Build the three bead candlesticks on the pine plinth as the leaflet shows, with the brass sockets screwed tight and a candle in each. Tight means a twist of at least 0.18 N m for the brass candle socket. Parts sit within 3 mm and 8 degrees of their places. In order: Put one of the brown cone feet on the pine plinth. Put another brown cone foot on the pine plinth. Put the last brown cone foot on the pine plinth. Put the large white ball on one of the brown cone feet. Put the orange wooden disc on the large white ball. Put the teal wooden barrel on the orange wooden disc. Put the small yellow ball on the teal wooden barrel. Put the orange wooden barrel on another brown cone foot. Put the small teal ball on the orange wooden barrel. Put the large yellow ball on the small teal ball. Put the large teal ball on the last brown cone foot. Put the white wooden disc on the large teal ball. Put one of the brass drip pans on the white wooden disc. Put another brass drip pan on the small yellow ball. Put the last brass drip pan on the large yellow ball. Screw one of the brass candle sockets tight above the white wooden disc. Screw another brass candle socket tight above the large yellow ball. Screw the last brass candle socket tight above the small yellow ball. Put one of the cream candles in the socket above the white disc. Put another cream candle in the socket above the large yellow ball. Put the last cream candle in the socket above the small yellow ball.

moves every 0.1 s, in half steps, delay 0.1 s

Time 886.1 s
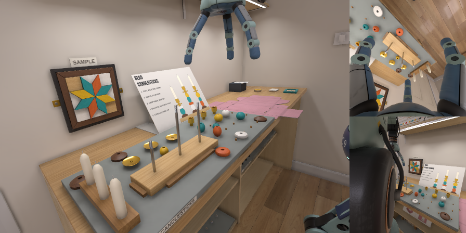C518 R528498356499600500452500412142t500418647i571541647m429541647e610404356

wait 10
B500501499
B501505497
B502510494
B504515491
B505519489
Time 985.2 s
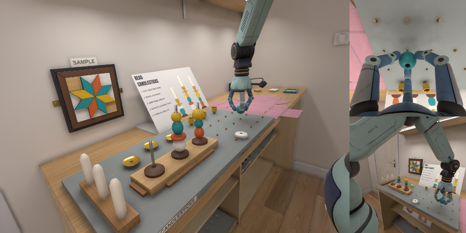C518 R571558441500600500404500472036t500474647i523513646m478513646e577434379

R489444488m506496498
R474426475t500505498
R461424459i495497498
R446428444i494497498
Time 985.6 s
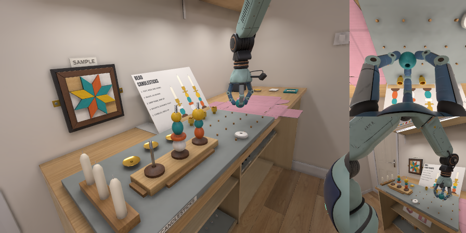C518 R568548438500600500404500472036t500474647i523513646m478513646e576427373

R438438435
R433452430
R430458429
R430464427
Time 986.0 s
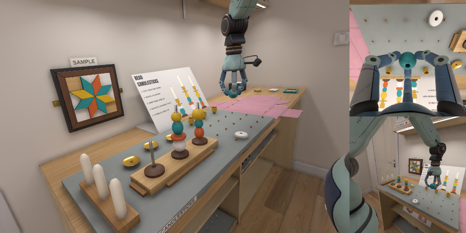C518 R555534424500600501404500472035t500474646i522513646m478513646e572416359

R427468425
R427474425
R425476423
R425478423
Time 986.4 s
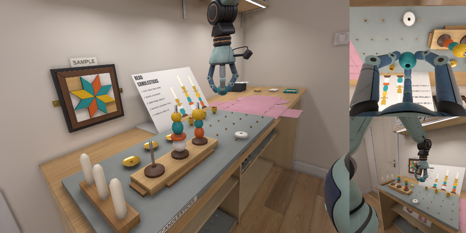C518 R540527408500600501404500472035t500474646i522513646m478513646e569410346

R427478425
R425478423498498500500
R426478425
R425478423
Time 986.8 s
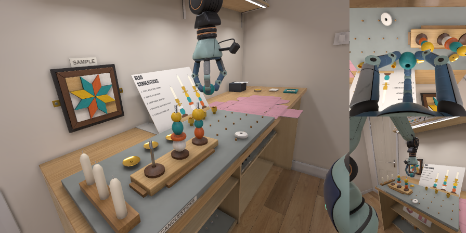C518 R524522391500600501404501471035t500474646i522513646m478513646e567407336

R425478423
R425482423
R423486424
R423492424
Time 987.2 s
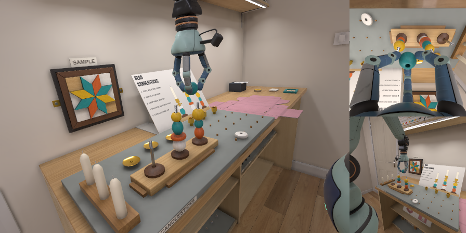C518 R508517374500600501404501471035t500474646i522513646m478513647e565406330

R425498421
R425510423
R428526429
R436550438
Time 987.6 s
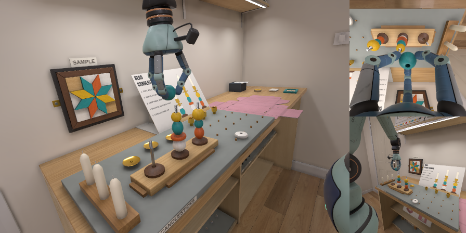C518 R491517357500600501404500471035t500474646i522513646m478513647e558407327

R451566451
R469570470
R487558486
R497534496
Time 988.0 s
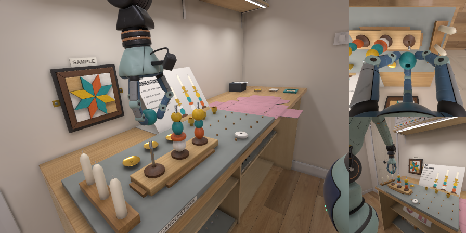C518 R481529346500600500404500471035t500474646i522513646m478513647e547413327

R500512500
Ri495496498m506495497
hold
hold
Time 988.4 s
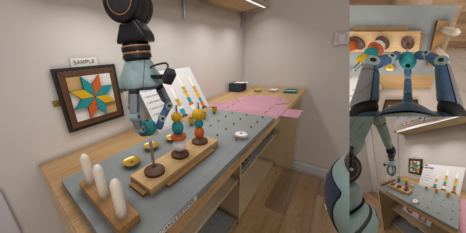C518 R480533345500600500404500471035t500474646i522513646m478513646e544414328

R500510502
R498520502
R498524502
R500524500
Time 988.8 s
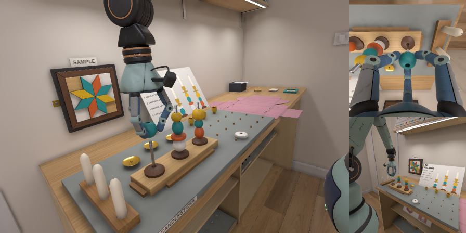C518 R480536345500600500404500471035t500474646i523512646m478512646e543415328

R500532500
R500540500
R500552500
R500562500t500504499i496498499m504497499
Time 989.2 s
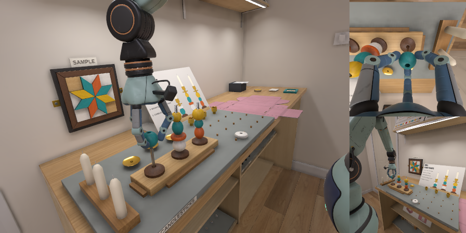C518 R480543345500600500404500471035t500474646i523512646m478512646e539418330

R500556500t500501500i499499500m501499500
R502546500t500499500i501501500m499501500
R502524500t500497500i503502500m497501500
R500508500t500495500i504503500m496502500
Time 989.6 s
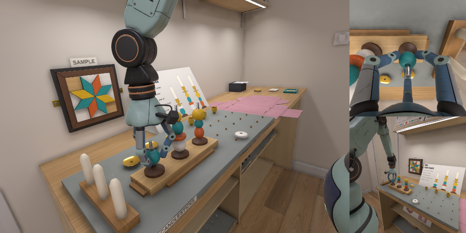C518 R480555345500600500404500471037t500473647i523513646m478513647e533424332

Rt500493500i506504500m493504500
Rt500495500i504503500m495503500
hold
R500488500m499501500
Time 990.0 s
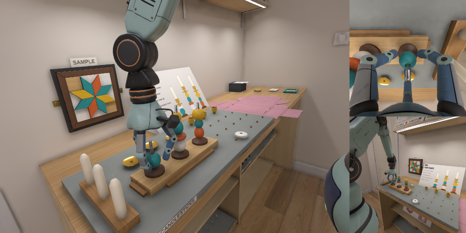C518 R480556345500600500404500471050t500466647i529516646m472516647e532425332

R500466500
R502438502t500497500i503502500m497502500
R507414503
R517402511500502500500
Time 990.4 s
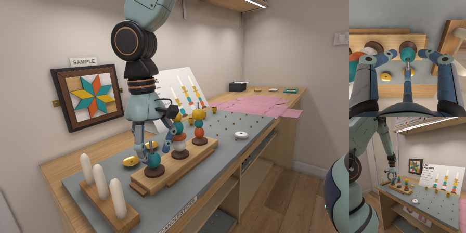C518 R480548345500600500404499471053t500465647i530517646m470517647e536421331

R533400522
R550414535500502498500
R566430546
R580450553500504498500
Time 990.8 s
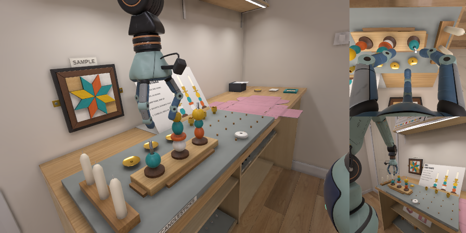C518 R487527350499600500404499472058t500463647i532519646m468518647e552410328

R585466558
R590480559
R592492561500502498500
R594502562502504498500
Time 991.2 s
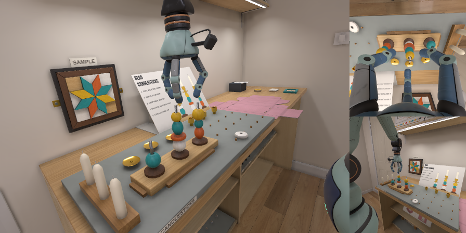C518 R505519362499600500403499474058t500463647i532519646m468518647e566405327

R594508562502504498500
R592514561
R592522563502502500500
R590532559502504500500
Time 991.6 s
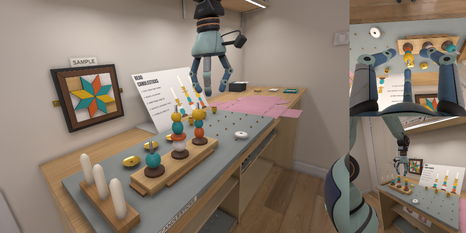C518 R526520376499600499403499476058t500463647i532519646m468518647e572403328

R585544556
R581556555502502498500
R571570549502504498500
R561584541
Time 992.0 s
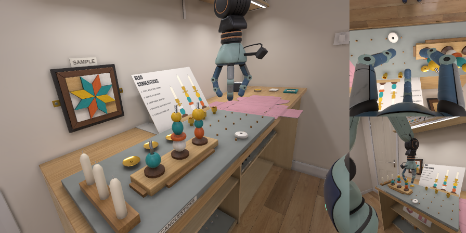C518 R544529388499600500402499478058t500463647i532519646m468518647e573405335

R545596530
R530594518502502498500
R516578509
R507554503
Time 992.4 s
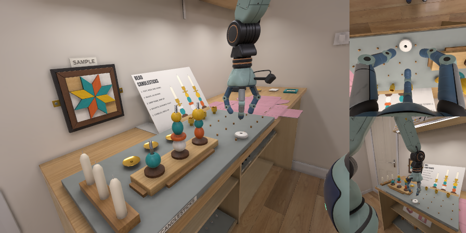C518 R554548395500600499402500480058t500463647i532519646m468518647e570413351

R502526500
hold
R500500500
hold
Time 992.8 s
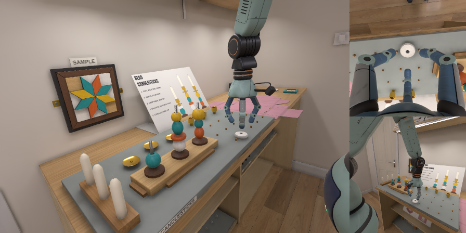C518 R555555396500600500402500480058t500463647i532519646m468518647e568416356

R500508500
R500522500
R500534500
R500542500
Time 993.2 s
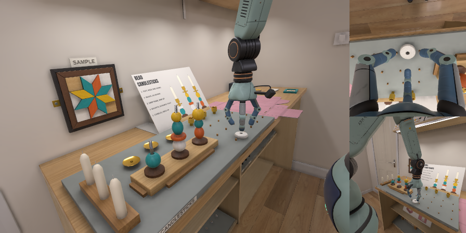C518 R555558396500600500402500480058t500463647i532519646m468518647e567417358

R498542500t500511500i491495500m509495500
R500536500t500503499i497498499m504498499
R500526500t500503500i498499500m503499500
Rt500505500i497498500m504497500
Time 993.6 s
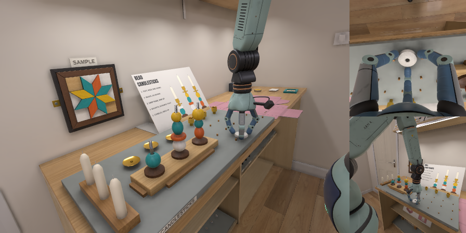C518 R555567396500600500402500480047t500469646i528516646m473516646e564423364

R500502500t500504501i497498501m503498501
Rt500505500m503498500
Rt500501500i499500500m501499500
Rt500504498i496497498m505497498
Rt500506497i493496497m508496497
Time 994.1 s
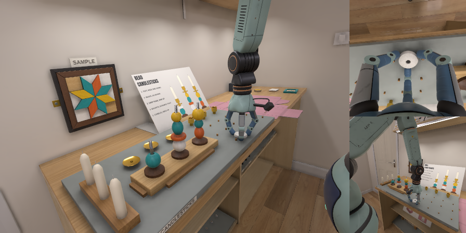C518 R555567396500600500402500480043t500472647i526515647m474515647e564424365

Rt500506498
R500496500
R500484500m507496498
R500472500
